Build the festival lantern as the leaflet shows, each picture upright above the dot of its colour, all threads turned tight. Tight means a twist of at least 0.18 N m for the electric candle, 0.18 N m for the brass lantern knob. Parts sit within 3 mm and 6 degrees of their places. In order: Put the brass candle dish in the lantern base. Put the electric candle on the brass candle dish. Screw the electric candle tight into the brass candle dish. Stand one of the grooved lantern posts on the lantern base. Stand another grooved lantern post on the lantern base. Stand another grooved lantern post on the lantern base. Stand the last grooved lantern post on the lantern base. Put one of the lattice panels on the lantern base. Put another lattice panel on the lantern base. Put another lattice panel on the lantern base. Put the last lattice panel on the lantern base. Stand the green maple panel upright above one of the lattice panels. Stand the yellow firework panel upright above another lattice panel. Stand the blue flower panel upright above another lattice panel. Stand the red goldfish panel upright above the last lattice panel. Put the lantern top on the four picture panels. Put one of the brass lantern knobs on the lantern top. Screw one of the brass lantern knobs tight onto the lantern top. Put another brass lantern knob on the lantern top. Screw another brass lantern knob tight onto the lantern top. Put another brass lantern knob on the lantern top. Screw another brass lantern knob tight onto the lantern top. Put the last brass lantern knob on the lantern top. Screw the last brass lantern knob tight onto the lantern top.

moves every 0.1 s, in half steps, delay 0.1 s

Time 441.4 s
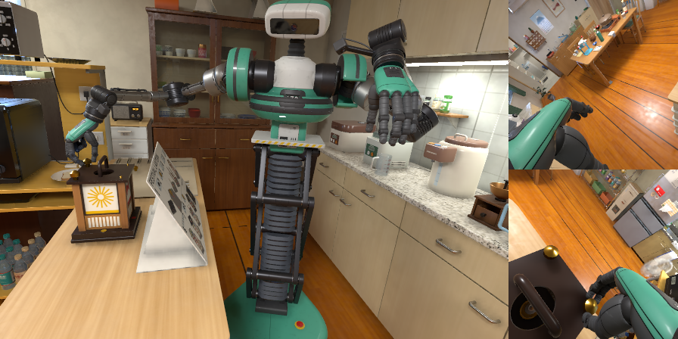C519 R364578474512599509412515454020t515529624i523564625m506564625r490542557l478542551e417529559 L564527394500600499511501599096t515512623i521394624m504394625r487393622l472396602e621530461

R499500506503620501500e471462442
R499500506502618499500
R502500506503610498500
R499500506504572499500
R498500504503532501500
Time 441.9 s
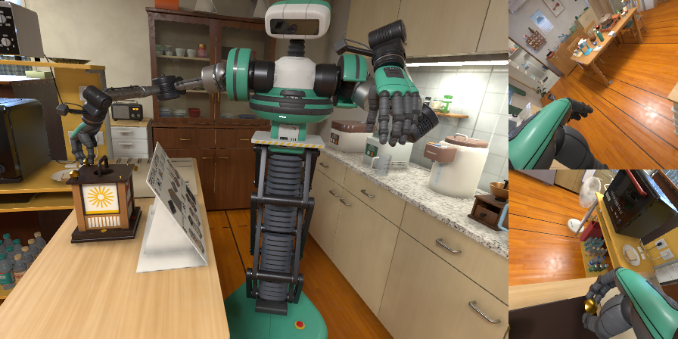C519 R364579474513599492419515557020t514529624i523564625m506563625r490542556l478542551e410519543 L564528394500600499511501599096t515512623i521394624m504394625r487393622l472396602e621530461

hold
hold
R499500503502490499500t502508498i500497499m500497499
R498500501502478499500t501503500i500499500m500499500
R498500501501458502500t500499500i500501500m500501500e508520526
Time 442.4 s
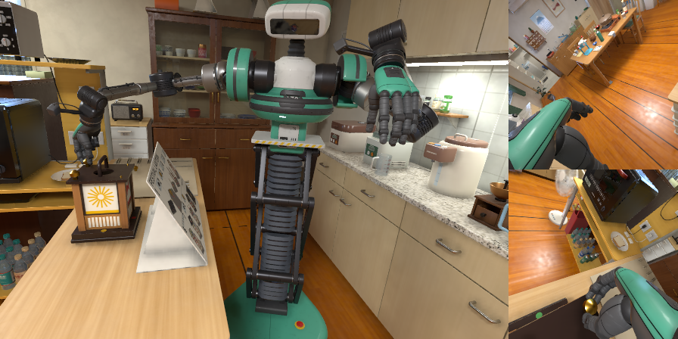C519 R364579474513599492421515559020t515528624i524564625m506563625r490542556l478542551e410519543 L564528394500600499511501599096t515512623i521394624m504394625r487393622l472396602e621530461

R500500500501440504500t499499500i500501500m500502500
R500498500500422507500t499498500i500502500m500503500
R500498500501412509500i500503500m500503500
R500498500499408513500t499495499i500506500m500506500r500499501l500499501e528530563
R502500499497408514500t500495499m500506500r500497503l500498504
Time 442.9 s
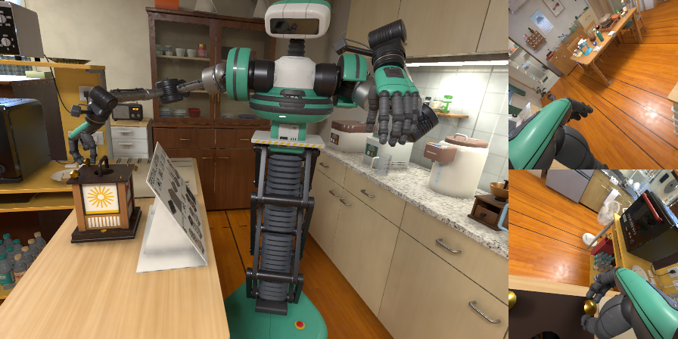C519 R364578474511599500401510510026t515525625i524566625m506566625r490542556l478542551e414526553 L564528394500600499511501599096t515512623i521394624m504394625r487393622l472396602e621530461

R504500499493408512500i500504500r500499506l500499503e539544555
R504500499492408510500t501499500r500499505l501499505
R502498499493418507500l501499504
R502500499495432503500r500500502l501499504e519524514
R501500497496454501500r500500502l500500502
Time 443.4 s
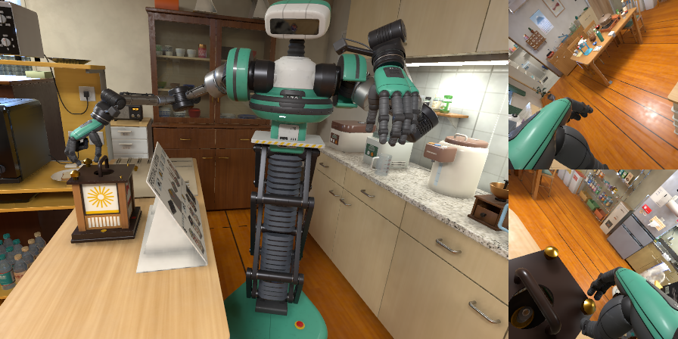C519 R364578474499600501423500436036t515521624i524572625m506572625r490540562l479539557e422533566 L564528394500600499511501599096t515512623i521394624m504394625r487393622l472396602e621530461

R501500497497474499500r500500502l500500502
Rr500500502
R502500499500496500500r500500502
hold
hold
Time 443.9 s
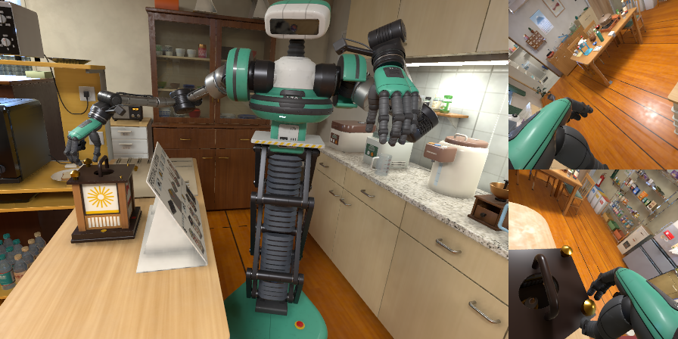C519 R364578474499600500440499420036t515521624i524572625m506572625r490540565l479539560e423536566 L564528394500600499511501599096t515512623i521394624m504394625r487393622l472396602e621530460

R500500500500496500500
R500498500500494500500t500502500i500499500m500498500
Rt500508500i500493500m500493500
R499500503500498500500t500511500i500489500m500489500
Rt500510500i500489500m500489500
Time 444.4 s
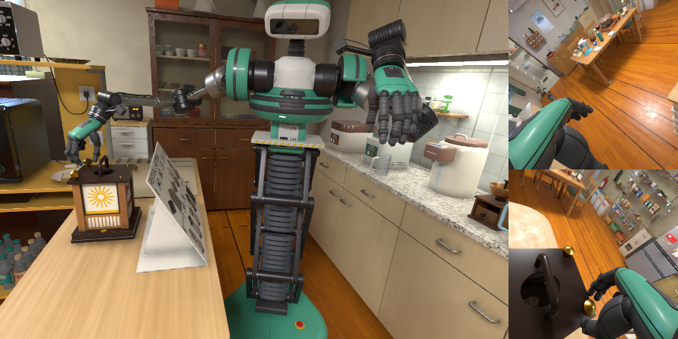C519 R364578474499600500442499418031t515523624i524570625m506570625r490540566l479539560e423536566 L564528394500600499511501599096t515512623i521394624m504394625r487393622l472396602e621530461

R500500500t500501500i500501500m500501500
Rt501511496i499497498m500499498r500501498l500500498
Rt503524491i498492496m500493495r500500497l501500497
Rt503528488i498487495m500488494r500500497
Rt503526490r500500497l501501497
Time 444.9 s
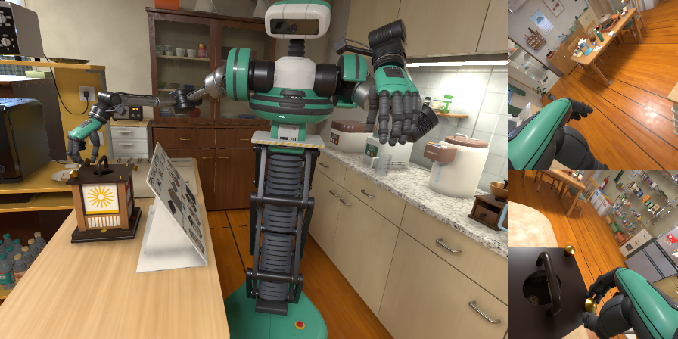C519 R364578474499600500442499418019t515530623i523564625m506564624r490540564l479539558e423536566 L564528394500600499511501599096t515512623i521394624m504394625r487393622l472396602e621530461

Rt504527489i498484495m499487495r500500497
R500498500500502500500r500500497l500500498
R500498500500518500500r500500497l500500498
R498498501500534500500
R498498501500542500500t504528489r500501497l500501498
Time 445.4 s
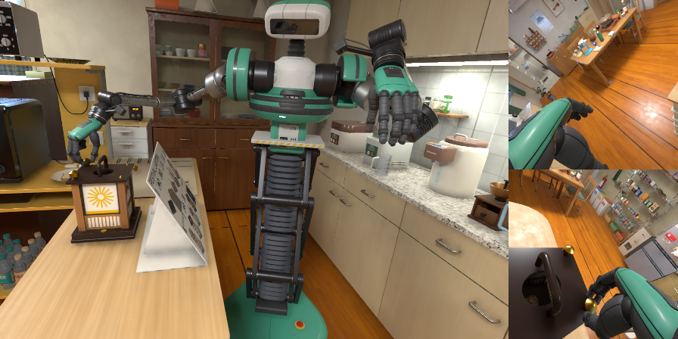C519 R364578474499600500439499421017t515531623i524563625m506563624r490540560l479540554e423536566 L564528394500600499511501599096t515512623i521394624m504394625r487393622l472396602e621530461

R499498503500544500500
R499498503500544500500
R499498503501542502500r499501499l500501498
R499498503501528502500
hold
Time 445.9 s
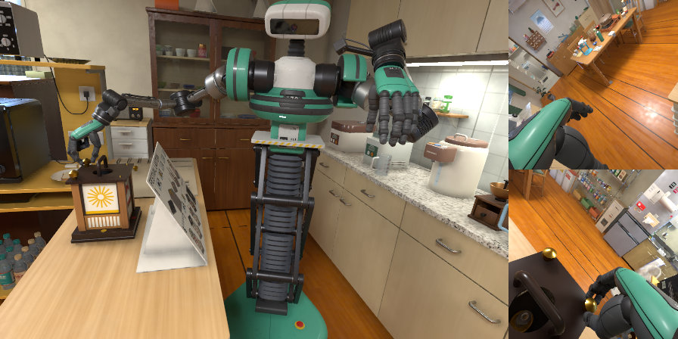C519 R364578474499600500414499449017t513531623i524563625m506563624r490541557l479541552e423538564 L564528394500600499511501599096t515512623i521394624m504394625r487393622l472396602e621530461

Rt506527489r500502499
hold
R499498503500502500500
R499498503500514500500
R499498503500526500500
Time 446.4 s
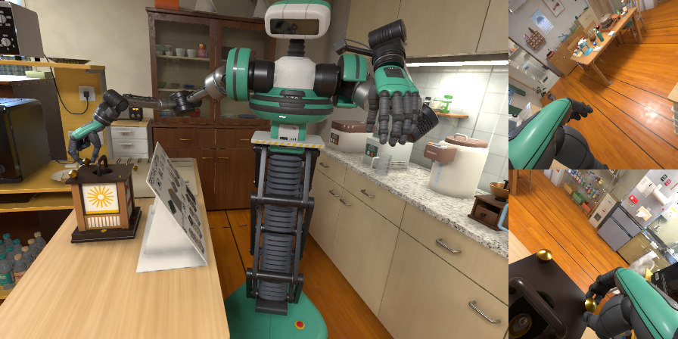C519 R364578474498600500411498454017t514531623i524564625m506562624r490543556l478541551e423538564 L564528394500600499511501599096t515512623i521394624m504394625r487393622l472396602e621530461

R499498503500536500500
R499500503500542500500
R499498503500544500500e485492474
R499498503502542499500t507527489
R499498503502528499500
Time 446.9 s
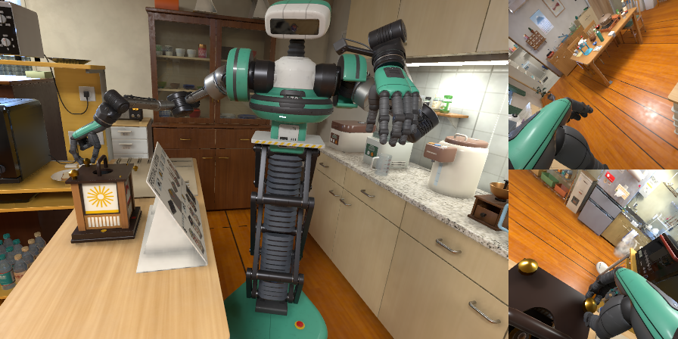C519 R364578475498600499402498483017t513531623i525563625m506562624r490543556l478541551e421538559 L564528394500600499511501599096t515512623i521394624m504394625r487393622l472396602e621530461

hold
R499498503500502500500t509528489
hold
R499498503500502500500
R499498503500514500500
R499498503500528500500
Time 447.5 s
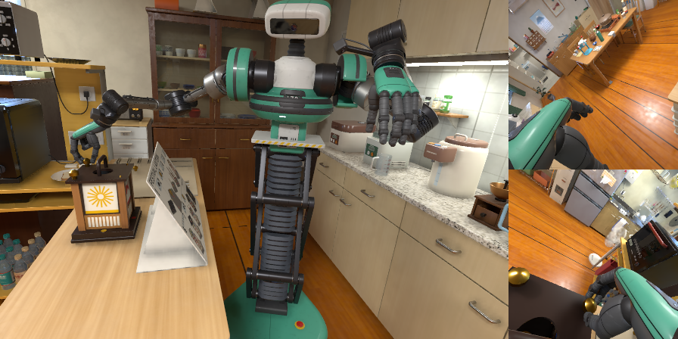C519 R364578475498600499400498495017t513531623i525563625m506562624r490543556l478541551e420537557 L564528394500600499511501599096t515512623i521394624m504394625r487393622l472396602e621530461

R499500503500538500500
R499500503502540499500t510528489i496484494e486488471
R499498506502526499500
hold
R501500504500502500500
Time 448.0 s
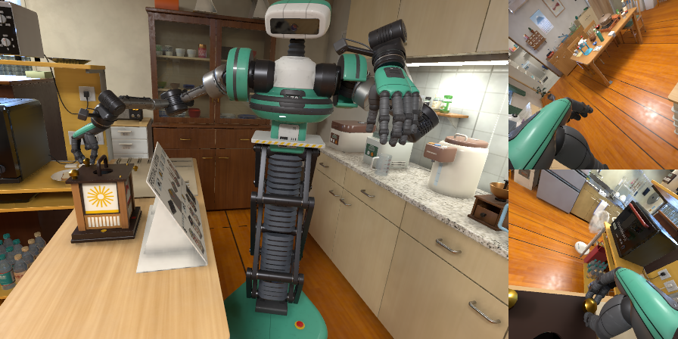C519 R364578475498600500402498522017t513531623i524563625m506562624r490543556l478541551e417536551 L564528394500600499511501599096t515512623i521394624m504394625r487393622l472396602e621530461

R499500503
Rt511529488
R499500503502502499500
R499500503502508499500
R499500503500516500500
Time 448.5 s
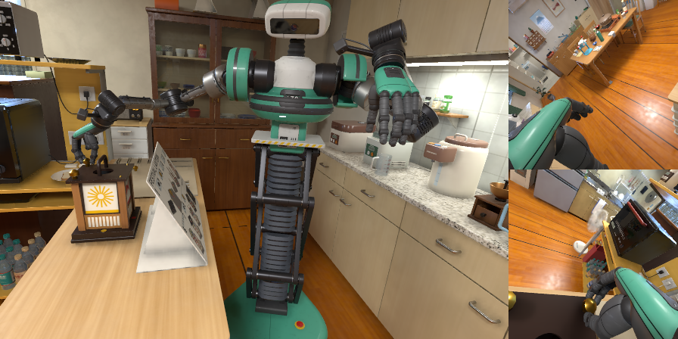C519 R364578475498600500403498523017t513530623i524563625m506562624r490543556l478541551e417536551 L564528394500600499511501599096t515512623i521394624m504394625r487393622l472396602e621530461

R499500503500522500500
R499500503500524500500
R499500503500516500500t513529488
hold
hold
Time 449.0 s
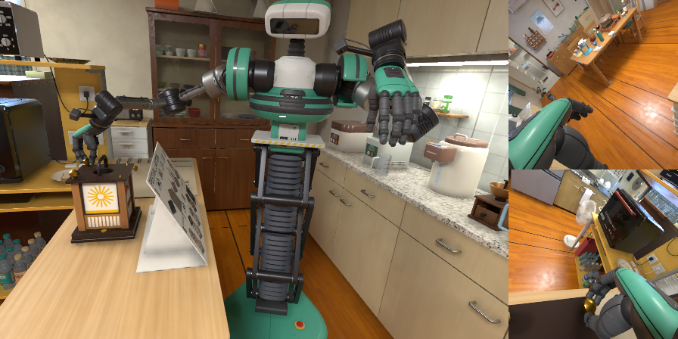C519 R363578475498600500407498537016t512531623i524563625m506561624r490543556l478541551e416535548 L564528394500600499511501599096t515512623i521394624m504394625r487393622l472396602e621530461

R499500503501502497500t511522492i498488496m500492497
Rt504508498i499496499m500497499
Rt500499500i500501500m500501500
Rt500499500m500502500
R501500502500500500500t500499500i500502500m500503500
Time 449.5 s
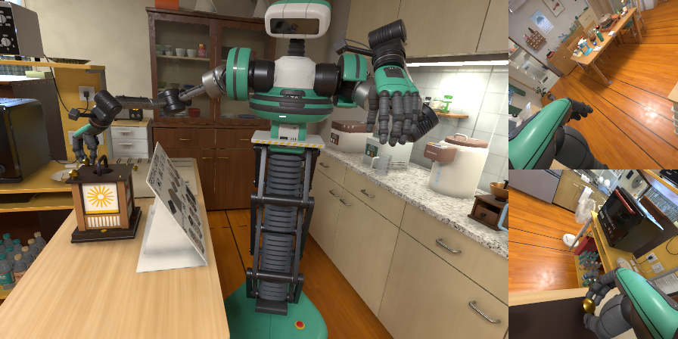C519 R363578476499600500408499538019t512528624i524564625m506561624r490543556l478541551e416535547 L564528394500600499511501599096t515512623i521394624m504394625r487393622l472396602e621530461

Rt500499500i500502500m500503500
R500500500t501495500i500506500m500506501r500499501l500499501
Rt502491500i500507500m500508501r500500503
Rt503491500m500507501r500499505l500499504
Rt502496500m500505500r500497505l501499504
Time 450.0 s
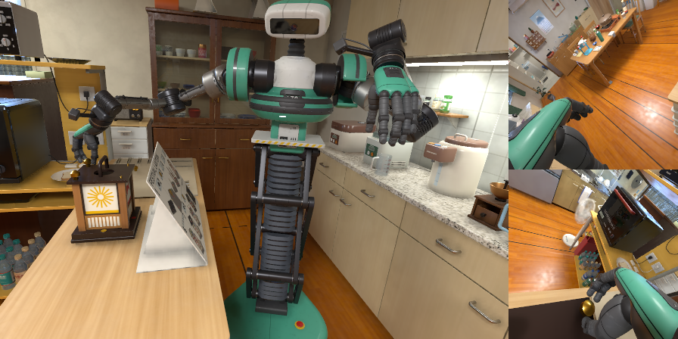C519 R363578476498600500408499538034t513521624i524571625m506570625r490543558l478541552e416535547 L564528394500600499511501599096t515512623i521394624m504394625r487393622l472396602e621530461

Rt501500500m501502500r500498506l501499506
hold
Rt500502500r500500502l500500504
Rm500501500r500500502l500500502
hold
R499498503t500498500i500503500m500503500
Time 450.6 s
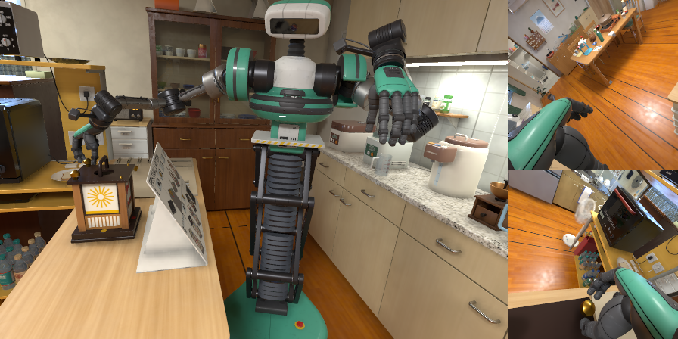C519 R363578476498600500408499538038t515520624i524573625m507573625r490540566l478539559e416535547 L564528394500600499511501599096t515512623i521394624m504394625r487393622l472396602e621530461

R492490520500498500500
R484484544500494500500
R473494575500492500500
R465506598500490500500e535520570
R459514612500488500500e541518576
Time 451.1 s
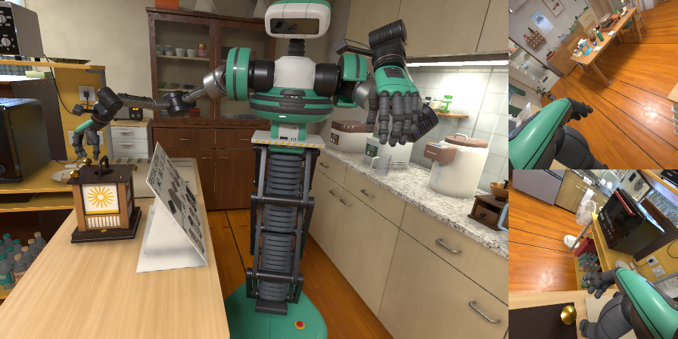C519 R359577486499600500406499534042t515518624i524576625m507576625r490540566l478539559e419538554 L564528394500600500511500599096t515512623i521394624m504394625r487393622l472396602e621530461

R457514613501488502500e543514572
R459520612501488502500
R461524608501488502500
R462532605500488500500
R462538602500490500500e535502542
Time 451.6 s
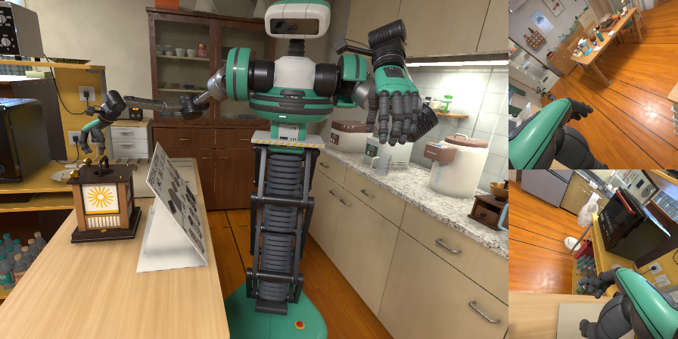C519 R347582516499600500402499522043t515518624i524576625m507576625r490540566l478539559e432542573 L564528394500600499511501599096t515512623i521394624m504394625r487393622l472396602e621530461

R462546602501490502500e536512529
R465552598501490502500e536522517
R467558594501490502500e528520510
R467562592500490500500
R467564592498490501500
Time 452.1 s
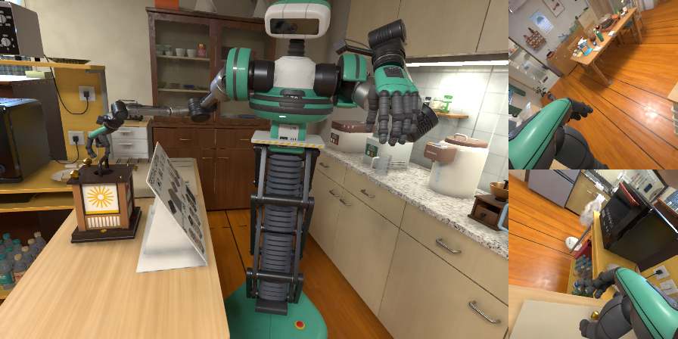C519 R339594539499600501401499514043t515518624i524576625m507576625r490540566l478539559e438545578 L564528394500600499511501599096t515512623i521394624m504394625r487393622l472396602e621530461

R467564592499490503500
R468564589501490502500
R471562579501490502500
R481558551
R491550523
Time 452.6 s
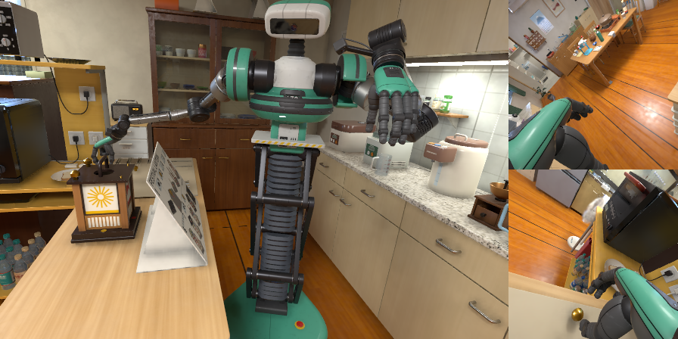C519 R330610562498600501400498505043t515518624i524576625m507576625r490540566l478539559e438545577 L564527394500600499511501599096t515512623i521394624m504394625r487393622l472396602e621530461

R497530502
R501512497500500500500
hold
hold
R503522498
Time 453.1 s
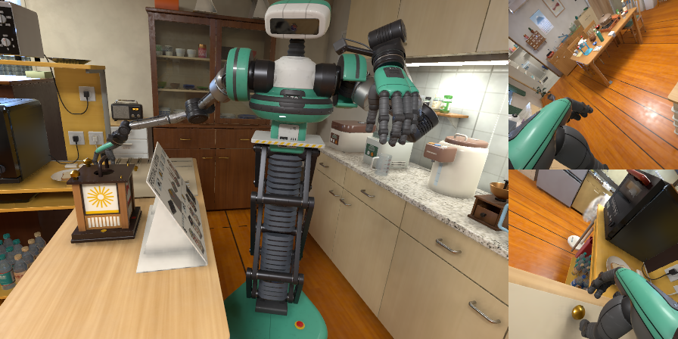C519 R330616563498600501400498505043t515518624i524576625m507576625r490540566l478539559e436546574 L564528394500600499511501599096t515512623i521394624m504394625r487393622l472396602e621530461

R505544497
R505552497500498500500
R502544496
R502526499
hold
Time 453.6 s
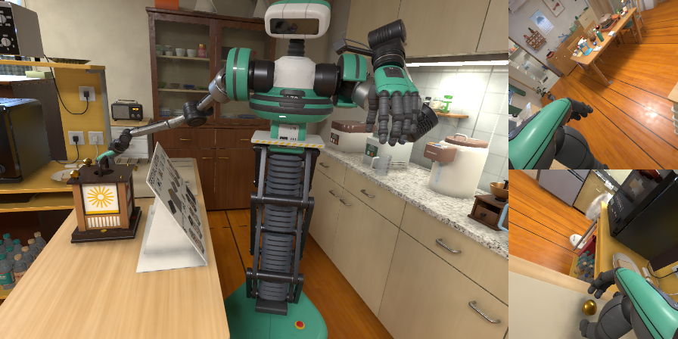C519 R330626562498600500400498504043t515518624i524576625m507576625r490540566l478539559e435549569 L564528394500600499511501599096t515512623i521394624m504394625r487393622l472396602e621530461

hold
hold
R500500500
Rt500503500i500498500m500498500
Rt500505500i500496500m500496500
Ri500496500
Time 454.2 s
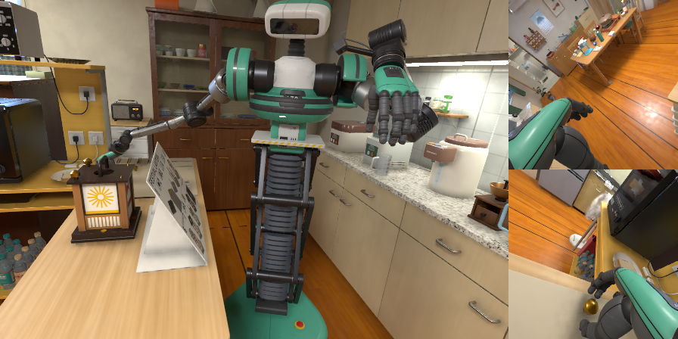C519 R330626562498600500400498504042t515519624i524575625m507575625r490540566l478539559e435549569 L564528394500600499511501599096t515512623i521394624m504394625r487393622l472396602e621530461

Rt500504500i500496500m500496500
Rt500503500i500496500m500496500
Rt500503500i500496500m500496500
Rt500503500i500496500m500496500
Rt500503500i500496500m500496500
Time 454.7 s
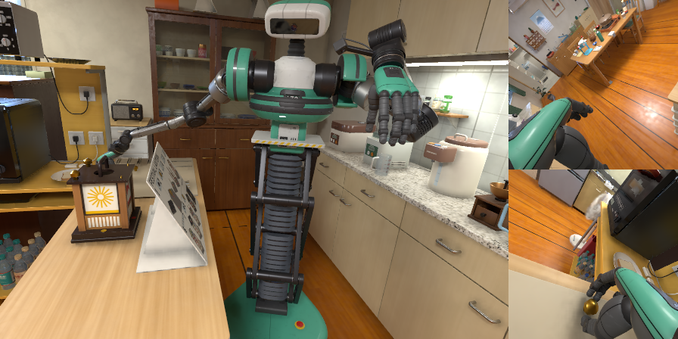C519 R330626562498600500400498504029t515525624i524569625m507569625r490540566l478539559e435549569 L564528394500600499511501599096t515512623i521394624m504394625r487393622l472396602e621530461

Rt500503500i500496500m500496500
Rt500503500i500496500m500496500
Rt500503500i500496500m500501500
Rt500498500i500496500
Rt500501500i499500500m500499500
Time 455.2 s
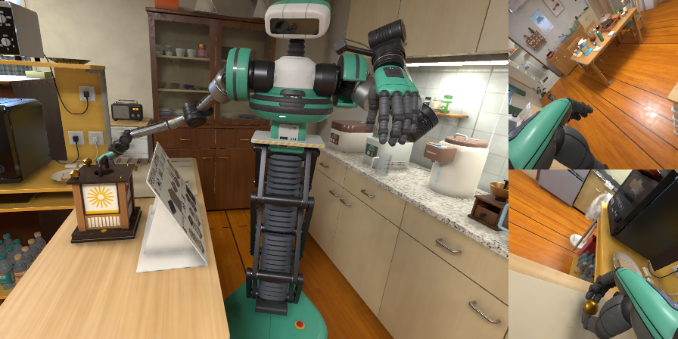C519 R330626562498600500400498504021t515527624i524563625m507565625r490540566l478539559e435549569 L564528394500600499511501599096t515512623i521394624m504394625r487393622l472396602e621530461

Rt500506499i499498499m500496499r500500499
Rt501511498i499496499m499494499r500500497l501500497
Rt501509498
R500496500t500509498i499495499r500500497
R498476501m500495498r500500497l501500498
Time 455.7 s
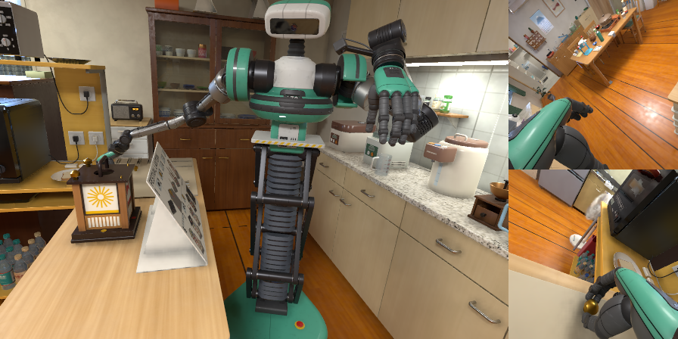C519 R330626562498600500400498504019t515529624i524562625m506564625r490540563l479539557e435549569 L564528394500600499511501599096t515512623i521394624m504394625r487393622l472396602e621530461

R498456501t500511497i499494498m500494497l501500498
R498448501m500494498r500500497l500500498
R500456500l500500498
R500474500t501512497m500494498r500501497l500500498
Rl500501498
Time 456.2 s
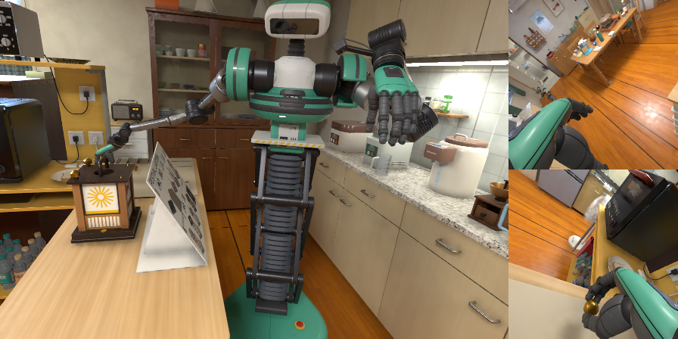C519 R330616562498600500400498504019t515529624i524561625m506564625r490540559l479539554e437547574 L564528394500600499511501599096t515512623i521394624m504394625r487393622l472396602e621530461

Rm500493498r500501498l500501498
hold
R502496499t501513496r499501499l500501499
R514478488498494501500i499494498m500493497
R528458477499486503500r500501499l500501499e529490540
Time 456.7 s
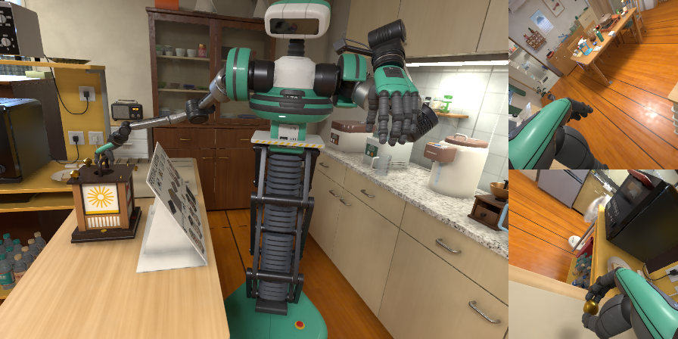C519 R330615562498600500400498504018t515529624i524561625m506564626r490542557l478541552e438547576 L564528394500600499511501599096t515512623i521394624m504394625r487393622l472396602e621530461

R550446457501476504500t501514497r500501499e549492552
R569446442499466506500t501515496m500492497e565510543
R577444432497462507500e575526529
R579446431497460507500r500501500e571524520
R578446429497460507500e564522513
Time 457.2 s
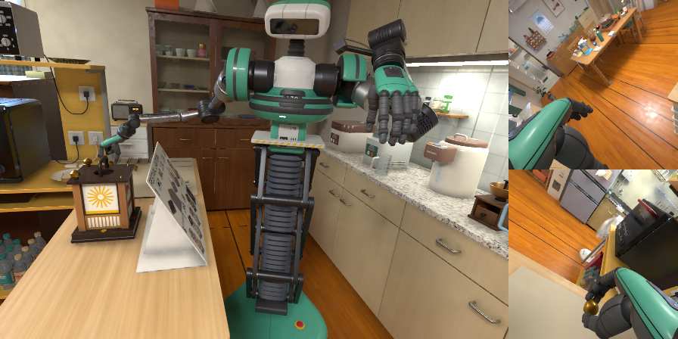C519 R343604551493600499402493482018t515529624i524561625m507564625r490542556l478542551e450548584 L564527394500600499511501599096t515512623i521394624m504394625r487393622l472396602e621530461

R576446430496460508500e557518510
R575448428494460506500e548506514
R575448428494460506500
R571450426496460505500
R567456424493460504500
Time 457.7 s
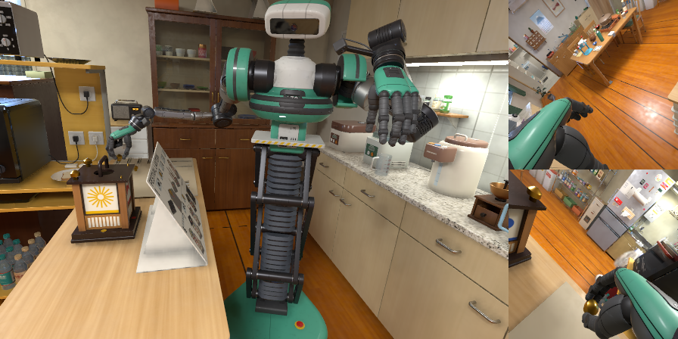C519 R363590533487599494415486450018t515529624i524561625m507564625r490543556l478542551e464551588 L564527394500600499511501599096t515512623i521394624m504394625r487393622l472396602e621530461

R561458418493460504500
R560462417493460504500
R555464413493458504500
R552468412492458503500e482510488
R547472408492460503500e477526472
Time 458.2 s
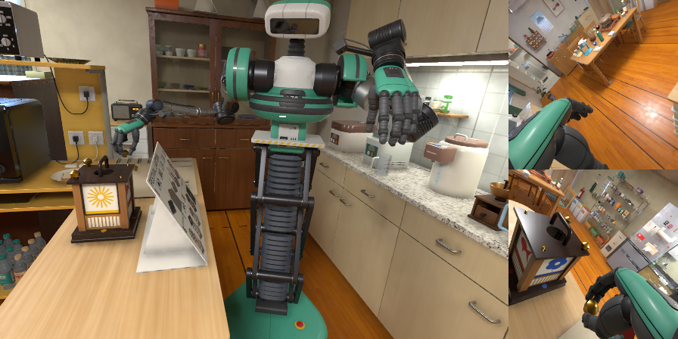C519 R379580512486598485438479425018t515529624i524561625m507564625r490543556l478542551e465548591 L564528394500600499511501599096t515512623i521394624m504394625r487393622l472396602e621530461

R543474406491460504500e470524470
R539476404491460504500
R535480405492460503500
R534482403492460503500
R531482402491460501500
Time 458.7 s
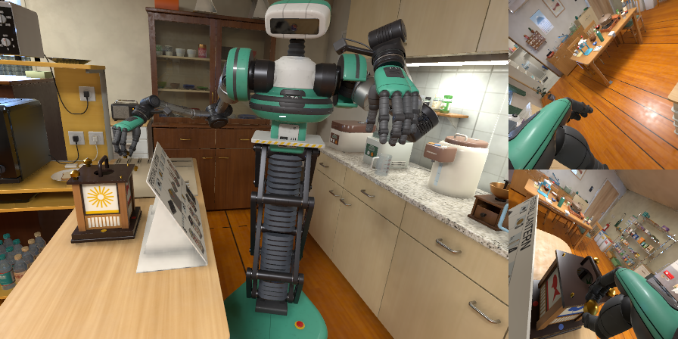C519 R391573486491596474472472408018t515529624i524561625m507564625r490543556l478542551e453552582 L564528394500600499511501599096t515512623i521394624m504394625r487393622l472396602e621530461

R530484401491460501500
R530484401490462499500
R531484402490462499500
R529488411491464501500
R519508439494476502500
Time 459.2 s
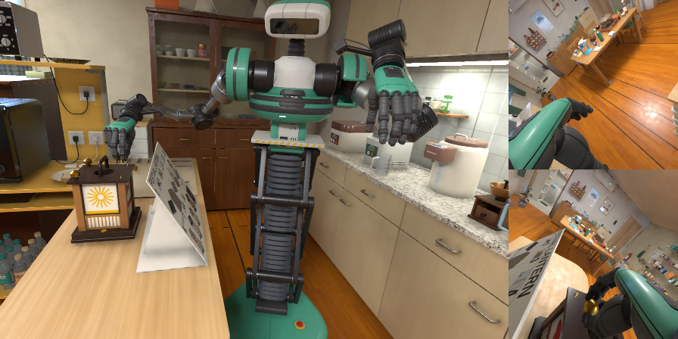C519 R399570463500594466501466406018t515529624i524561625m507564625r490543556l478542551e440553571 L564528394500600499511501599096t515512623i521394624m504394625r487393622l472396602e621530461

R509528470496488501500
R504526492
hold
hold
hold
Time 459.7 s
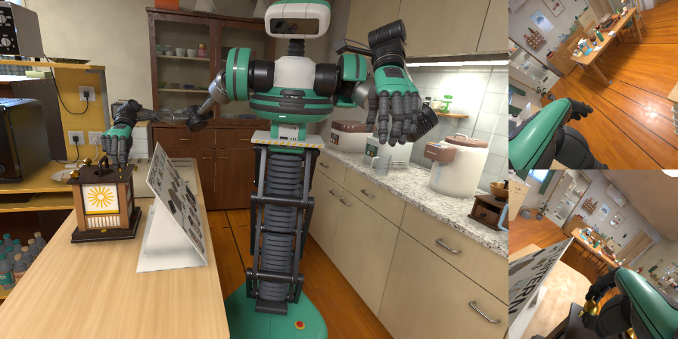C519 R402573454504593463513463408018t515529624i524561625m507564625r490543556l478542551e436554565 L564528394500600499511501599096t515512623i521394624m504394625r487393622l472396602e621530461

R499508498
R499514496
R501516497e498500501
R502512499
R501508502
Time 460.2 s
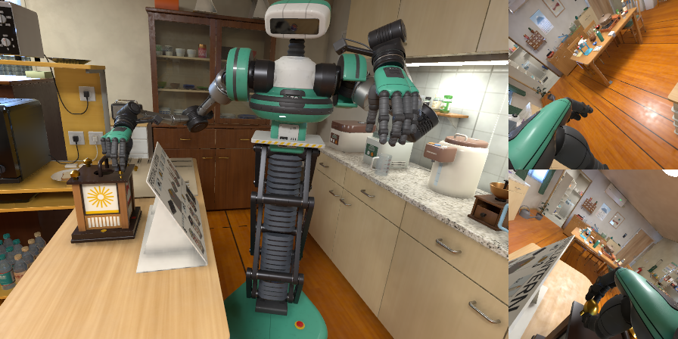C519 R402576454504593463513463408018t515529624i524561625m507564625r490543556l478542551e436554565 L564528394500600499511501599096t515512623i521394624m504394625r487393622l472396602e621530461

R500502500
R501502497
R501500494
R501500494
R501500494503500501500i499495499m499491496
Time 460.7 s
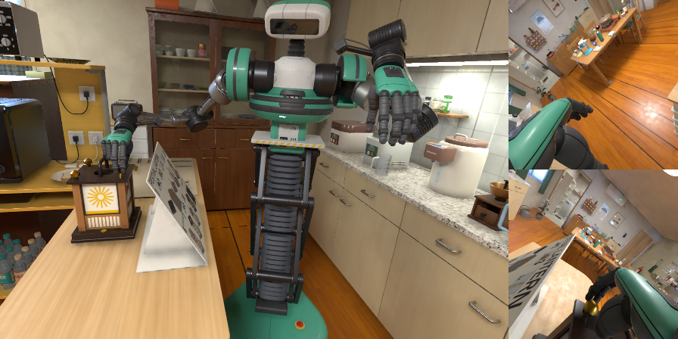C519 R402577454504593463513463408018t515529624i524561625m507563625r490543556l478542551e436554565 L564527394500600499511501599096t515512623i521394624m504394625r487393622l472396602e621530460

R500498493513500501500
R502498489526500502500
R503500486534500504500
R502500484537500504500
R501502487537500504500
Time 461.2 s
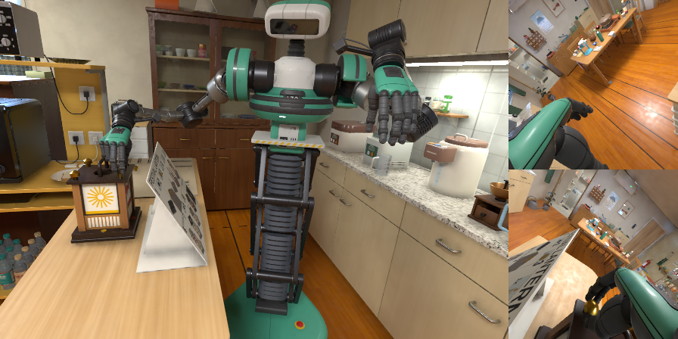C519 R402577452502597478513478403018t515528624i523561625m506563625r490543556l478542551e429548562 L564527394500600499511501599096t515512623i521394624m504394625r487393622l472396602e621530461

R501502490534500504500
R500502493522500504500
hold
hold
hold
